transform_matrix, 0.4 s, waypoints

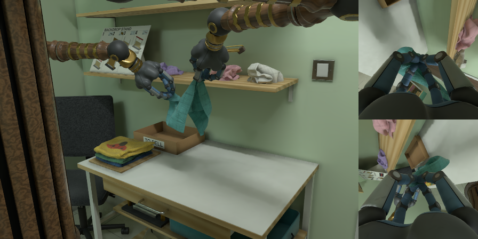R 622 -82 451, 50 56 -67, -84 12 -52, 5, tips 0 -13 174, 10 -3 172, -1 11 172, -10 1 172. L 640 106 362, 66 -32 -68, 74 42 52, 5, tips 0 14 176, 11 3 174, -1 -11 174, -12 -1 175. Base. Camera -357 -725 617, 76 59 -28, 61 -79 -4
right matrix: 0.210 -0.843 0.496 0.622 -0.821 0.123 0.557 -0.082 -0.530 -0.524 -0.666 0.451; gripper: 0.005; thumb: 0.000 -0.013 0.174; index: 0.010 -0.003 0.172; middle: -0.001 0.011 0.172; ring: -0.010 0.001 0.172
left matrix: -0.117 0.742 0.660 0.640 0.847 0.422 -0.324 0.106 -0.519 0.521 -0.677 0.362; gripper: 0.005; thumb: 0.000 0.014 0.176; index: 0.011 0.003 0.174; middle: -0.001 -0.011 0.174; ring: -0.012 -0.001 0.175
base: 0.000 0.000 0.000

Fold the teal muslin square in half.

right matrix: 0.210 -0.849 0.485 0.622 -0.827 0.110 0.551 -0.079 -0.521 -0.517 -0.679 0.460; gripper: 0.000; thumb: 0.000 0.000 0.165; index: -0.009 0.000 0.159; middle: 0.000 -0.009 0.158; ring: 0.009 0.000 0.159
left matrix: -0.089 0.744 0.662 0.639 0.845 0.407 -0.345 0.105 -0.527 0.529 -0.665 0.359; gripper: 0.026; thumb: 0.000 0.024 0.179; index: 0.024 0.000 0.179; middle: 0.000 -0.024 0.179; ring: -0.024 0.000 0.179
